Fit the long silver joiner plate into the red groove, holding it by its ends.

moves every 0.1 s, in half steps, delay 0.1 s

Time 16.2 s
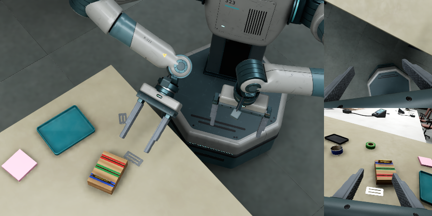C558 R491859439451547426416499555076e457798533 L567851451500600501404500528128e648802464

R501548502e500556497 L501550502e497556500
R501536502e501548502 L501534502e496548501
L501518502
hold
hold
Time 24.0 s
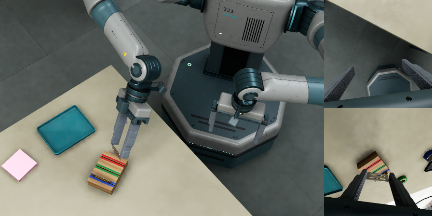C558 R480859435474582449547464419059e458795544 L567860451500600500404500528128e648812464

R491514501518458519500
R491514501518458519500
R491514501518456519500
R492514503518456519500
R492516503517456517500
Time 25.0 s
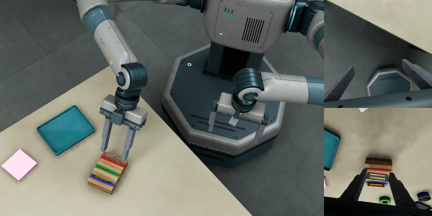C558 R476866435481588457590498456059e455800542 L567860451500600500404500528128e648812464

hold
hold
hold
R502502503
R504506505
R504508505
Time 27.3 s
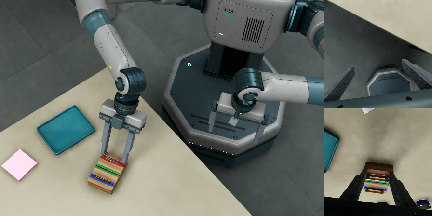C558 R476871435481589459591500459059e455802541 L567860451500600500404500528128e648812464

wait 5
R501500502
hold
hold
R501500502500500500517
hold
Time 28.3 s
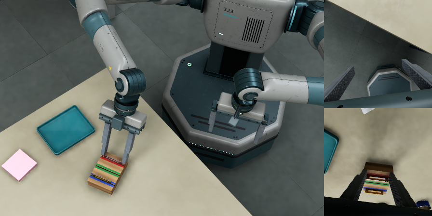C558 R476871435482589459591500459059e455802541 L567859451500600500404500528128e648812464

hold
hold
R502492503
R504482509e497502500
R507460517
R512434526
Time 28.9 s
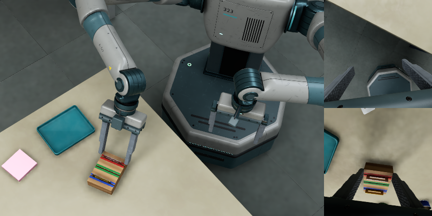C558 R476871436482590459591500459076e455802541 L567860451500600501404500528128e648812464

R515408531
R517386534
R516382533
R515394528
R510424520
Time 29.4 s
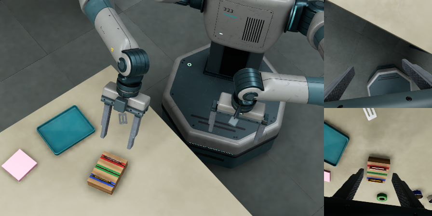C558 R479853441482589459591500459076e456795547 L567860451500600501404500528128e648812464

R505456511
hold
hold
hold
hold
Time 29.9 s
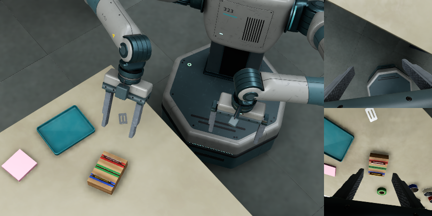C558 R480844443482589459591500459076e458791549 L567860451500600501404500528128e648812464

hold
hold
hold
hold
hold
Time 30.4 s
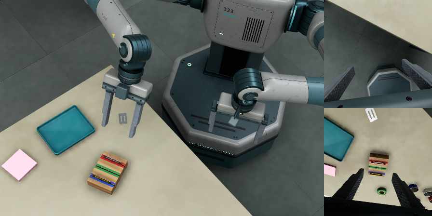C558 R480844444482589459591500459076e458791549 L567860451500600500404500528128e648812464

hold
hold
hold
hold
hold
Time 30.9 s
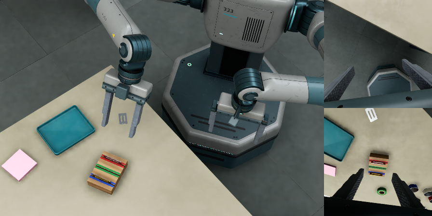C558 R480844444482589459591500459076e458791549 L567860451500600500404500528128e648812464

done
